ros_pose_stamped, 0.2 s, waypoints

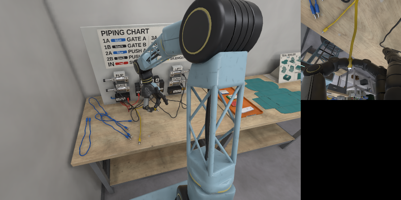R 572 -6 190, -30 -16 -94, 58 -81 -5, 6, tips 0 -17 158, 30 95 176, 0 12 160, -30 94 177. Base. Head -16 40. Camera 22 180 750, 74 -21 -64, -28 -96 0
pose: {position: {x: 0.5722, y: -0.0057, z: 0.1902}, orientation: {x: 0.937, y: 0.305, z: -0.169, w: 0.030}}
gripper: {position: 0.0061}
thumb: {thumb_x: 0.0000, thumb_y: -0.0172, thumb_z: 0.1583}
index: {index_x: 0.0303, index_y: 0.0945, index_z: 0.1765}
middle: {middle_x: 0.0000, middle_y: 0.0122, middle_z: 0.1601}
ring: {ring_x: -0.0303, ring_y: 0.0939, ring_z: 0.1767}
base: {forward: 0.0000, left: 0.0000, turn_left: 0.000}
head: {pan: -0.281, tilt: 0.698}

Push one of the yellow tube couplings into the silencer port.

pose: {position: {x: 0.5899, y: -0.0398, z: 0.1913}, orientation: {x: 0.866, y: 0.470, z: -0.165, w: 0.038}}
gripper: {position: 0.0000}
thumb: {thumb_x: 0.0000, thumb_y: 0.0016, thumb_z: 0.1462}
index: {index_x: 0.0303, index_y: 0.0948, index_z: 0.1766}
middle: {middle_x: 0.0000, middle_y: -0.0149, middle_z: 0.1419}
ring: {ring_x: -0.0303, ring_y: 0.0935, ring_z: 0.1767}
base: {forward: 0.0001, left: 0.0000, turn_left: 0.000}
